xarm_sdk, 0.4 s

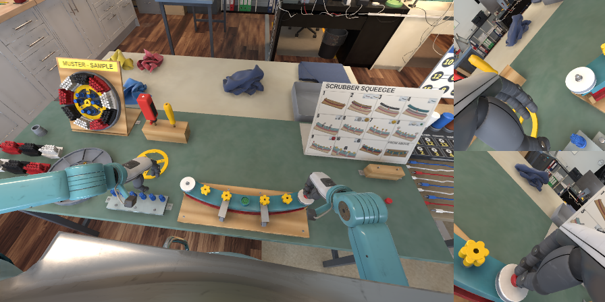R 370 -224 99, 5 0 -100, 99 11 5, 0, tips 14 41 125, 24 50 126, 6 51 124. L 329 294 128, 1 0 -100, -98 18 0, 38, tips 15 -20 124, 23 -73 125, 7 -73 125. Base. Camera 94 11 682, 57 8 -82, 14 -99 0
right.set_servo_cartesian([370.0, -223.9, 98.6, 177.3, 0.1, 96.2])
right.set_gripper_position(0)
right.move_thumb(14.1, 40.6, 124.9)
right.move_index(24.1, 50.3, 125.7)
right.move_middle(6.0, 51.3, 124.2)
left.set_servo_cartesian([329.5, 294.2, 128.4, -179.7, 0.2, -100.3])
left.set_gripper_position(337)
left.move_thumb(15.1, -20.2, 124.2)
left.move_index(23.4, -73.0, 125.2)
left.move_middle(6.7, -73.4, 125.1)
base.move(0.0, 0.0, 0.0)

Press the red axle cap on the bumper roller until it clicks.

right.set_servo_cartesian([370.2, -224.7, 95.3, 177.9, 0.0, 96.2])
right.set_gripper_position(22)
right.move_thumb(14.9, 36.5, 124.3)
right.move_index(24.5, 56.8, 125.9)
right.move_middle(6.0, 59.0, 125.4)
left.set_servo_cartesian([331.0, 293.7, 127.6, -179.8, 0.2, -100.3])
left.move_thumb(15.2, -20.1, 124.2)
left.move_index(23.4, -73.1, 125.2)
left.move_middle(6.7, -73.2, 125.0)
base.move(0.2, 0.1, 0.0)
